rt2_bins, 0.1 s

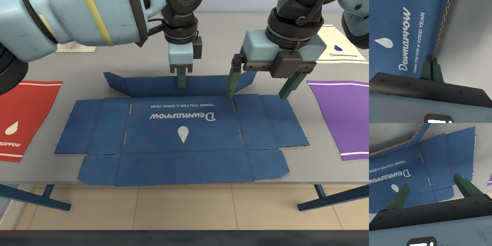R 484 -155 102, 0 1 -100, -1 -100 -1, 105. L 567 7 56, -1 -1 -100, 100 3 -1, 3. Base. Head 0 56. Camera 229 0 365, 56 0 -83, 0 -100 0

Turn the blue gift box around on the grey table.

0 128 128 128 128 128 128 11 128 128 128 128 128 127 246 128 128 128 128 128
